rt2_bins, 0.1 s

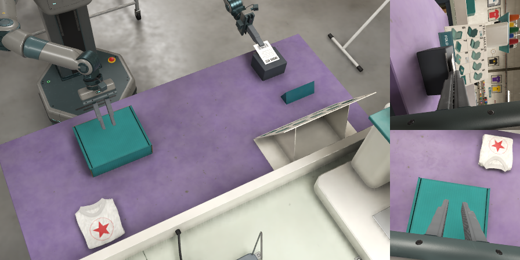R 852 -82 182, 42 0 -91, 0 -100 0, 30. L 680 717 89, 99 0 -12, 12 0 99, 0. Base. Camera 1878 -271 1669, -48 27 -84, 45 89 2

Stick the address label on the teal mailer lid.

0 128 128 128 128 128 128 196 128 128 129 128 131 128 255 128 128 128
